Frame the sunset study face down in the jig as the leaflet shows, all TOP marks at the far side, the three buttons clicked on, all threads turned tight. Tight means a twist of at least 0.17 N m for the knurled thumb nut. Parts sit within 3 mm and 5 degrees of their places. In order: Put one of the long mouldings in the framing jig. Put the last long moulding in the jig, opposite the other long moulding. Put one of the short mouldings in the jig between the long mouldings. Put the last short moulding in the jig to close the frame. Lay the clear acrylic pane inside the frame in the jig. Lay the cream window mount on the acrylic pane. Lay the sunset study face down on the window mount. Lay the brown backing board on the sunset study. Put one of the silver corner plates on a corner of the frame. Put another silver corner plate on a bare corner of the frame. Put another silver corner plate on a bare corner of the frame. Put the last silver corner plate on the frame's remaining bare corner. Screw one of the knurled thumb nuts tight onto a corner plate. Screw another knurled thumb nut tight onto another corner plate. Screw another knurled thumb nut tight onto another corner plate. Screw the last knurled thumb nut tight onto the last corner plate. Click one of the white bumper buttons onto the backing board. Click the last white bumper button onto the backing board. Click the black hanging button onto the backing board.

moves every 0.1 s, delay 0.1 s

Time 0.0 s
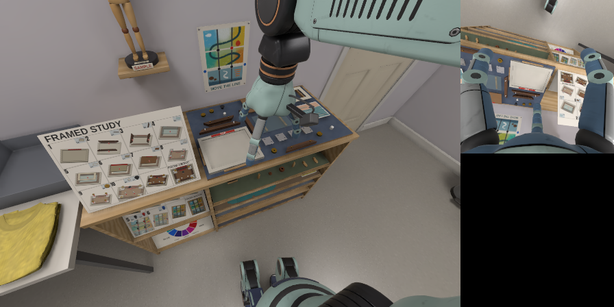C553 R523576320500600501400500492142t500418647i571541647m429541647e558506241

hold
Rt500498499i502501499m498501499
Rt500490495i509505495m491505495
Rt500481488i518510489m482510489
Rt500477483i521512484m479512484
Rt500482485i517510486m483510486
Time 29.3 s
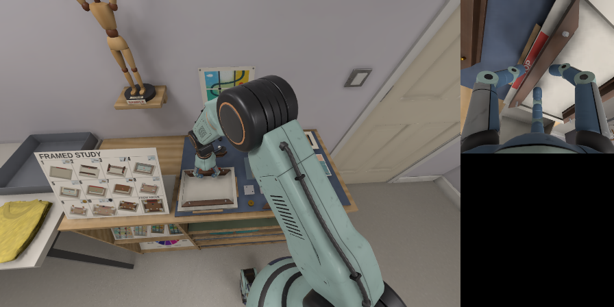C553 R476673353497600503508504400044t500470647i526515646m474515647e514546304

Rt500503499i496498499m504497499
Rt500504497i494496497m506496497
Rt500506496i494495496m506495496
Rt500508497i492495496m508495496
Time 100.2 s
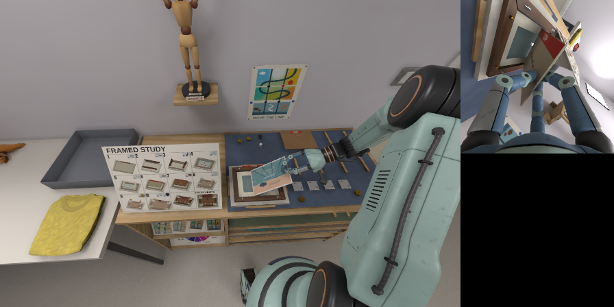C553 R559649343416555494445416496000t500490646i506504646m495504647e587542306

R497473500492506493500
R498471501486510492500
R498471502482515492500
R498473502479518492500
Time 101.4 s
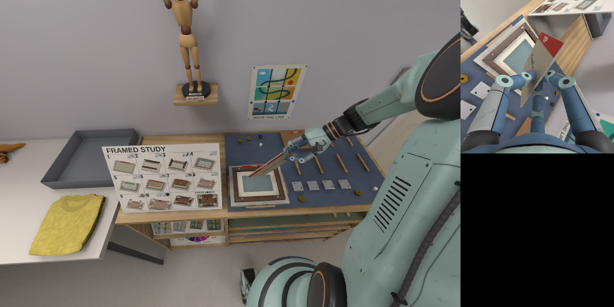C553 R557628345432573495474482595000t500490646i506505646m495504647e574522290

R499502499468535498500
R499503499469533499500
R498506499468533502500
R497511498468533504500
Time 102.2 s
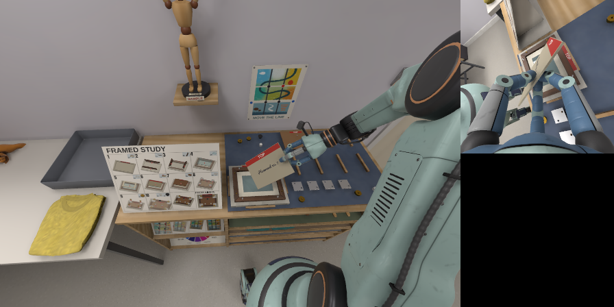C553 R554635343424565495556569547000t500490646i506504646m495504647e577528296

R494515498481513507500
R493515498488508506500
R493515499493505505500
R494515499495504504500
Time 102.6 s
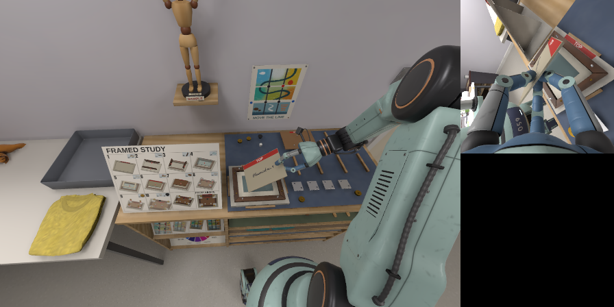C553 R551641342416555494554584512000t500490647i506504646m495504647e581535302

R495513499496502503500
R497510499498501502500
R498505500499501501500
hold
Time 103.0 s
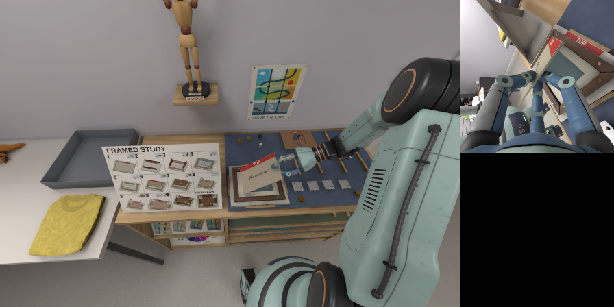C553 R549647342414550494550587504001t500490647i506504646m495504647e583540306

hold
hold
R495503500497501500500
R491506500495502500500
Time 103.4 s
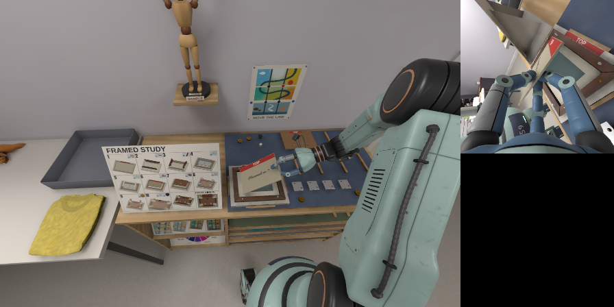C553 R548647342413550494550587503001t500490647i506504646m495504647e583540307

R492507501
R495507501
R497507500501500500500
R498506498503500500500
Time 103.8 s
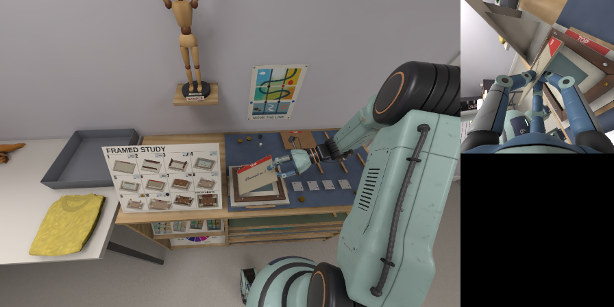C553 R545650342413550494550587499001t500490647i506504646m495504647e582542309

R499505497505500500500
R501507496504500500500
R506512498502500500500
R511518500
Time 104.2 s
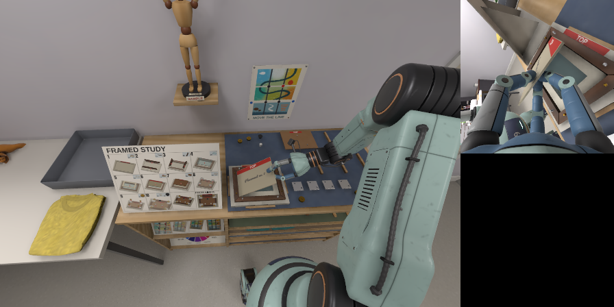C553 R546653341413550497550587504000t500490647i506504646m495504647e583543309

R512519501
R510516501t500507497i493495495m508494495
R506509501t500502499i497498498m503498498
R501503500t500499500i501500500m499501500
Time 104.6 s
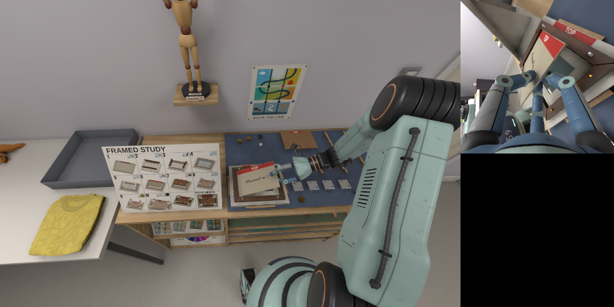C553 R550661341413550497549587504001t500490647i506505646m494504647e587549312

Rt500497500i503501500m497502500
Rt500495500i504502500m496502500
Rt500492500i507503500m493503500
Rt500495500
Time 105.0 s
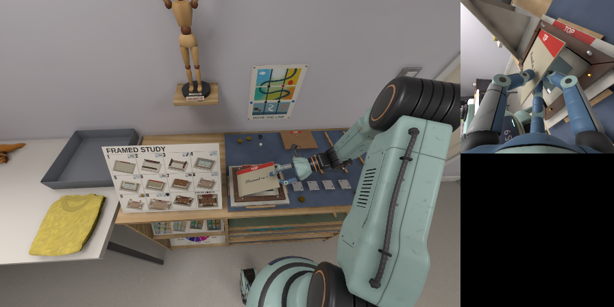C553 R550661341413550497550587504008t500486647i509506647m491507647e587550313

Rt500499500m495502500
hold
hold
R502501500m499500500
R504501500
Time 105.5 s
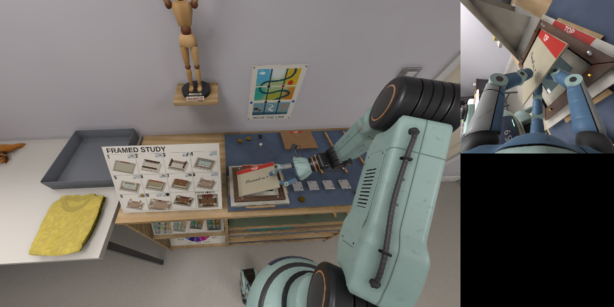C553 R550661341413550497550587504018t500483647i514509647m486509647e587550312

R506502500500499499500
R507503501
R507504501499499498500
R507505500499499498500
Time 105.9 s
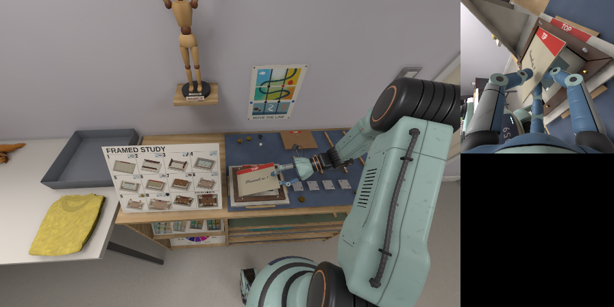C553 R552662342414551496550586504018t500483647i515509647m485509647e588551313

R506505500500499498500
R505506501500499498500
R505508501500500498500
R504509500500500497500
